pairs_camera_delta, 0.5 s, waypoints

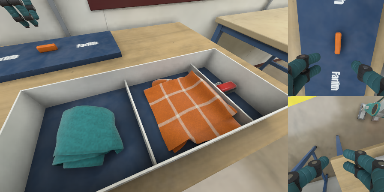R 451 7 73, -1 62 79, -100 7 -7, 24, tips 0 -21 145, 12 20 147, -12 20 146. L -348 -243 320, 1 62 78, -37 -73 58, 52, tips 0 35 146, 12 -34 147, -12 -34 147. Base. Head 5 52. Camera 229, 0 -62 -78

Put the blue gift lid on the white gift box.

R: position x=+0 y=+0 z=+0 rotation rx=-0.1 ry=-0.2 rz=+0.2 grip=+1 thumb thumb_x=+0 thumb_y=+0 thumb_z=+0 index index_x=+0 index_y=+0 index_z=+0 middle middle_x=+0 middle_y=+0 middle_z=+0 | L: position x=-16 y=-2 z=+5 rotation rx=+0.2 ry=-0.2 rz=+0.1 grip=+1 thumb thumb_x=+0 thumb_y=+0 thumb_z=+0 index index_x=+0 index_y=+0 index_z=+0 middle middle_x=+0 middle_y=+0 middle_z=+0 | base forward=+0 left=+0 turn_left=+0.0
